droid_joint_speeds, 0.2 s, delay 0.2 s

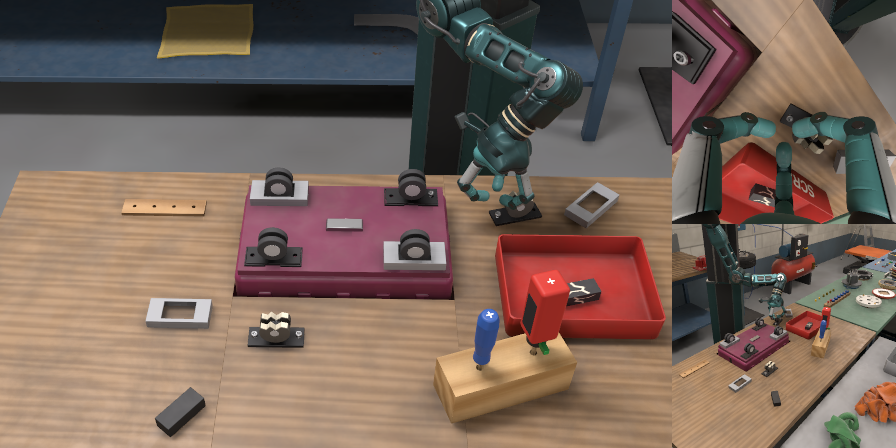R joints -88 16 80 -39 -108 -77, 158 360 54, 0 0 -100, -92 39 0, 22, tips 0 -19 136, 17 10 136, -17 10 136. Torso joints 838. Base. Camera 1012 1067 1096, -41 -57 -72, -80 59 -1

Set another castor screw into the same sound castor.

[-0.01, 0.06, -0.42, 0.06, 0.28, 0.24, 0.85, 0.000, 0.000, 0.000, 0.000, 0.000, 0.000, 0.000, 0.000, 0.000, 0.000, 0.000, 0.000, 0.00]
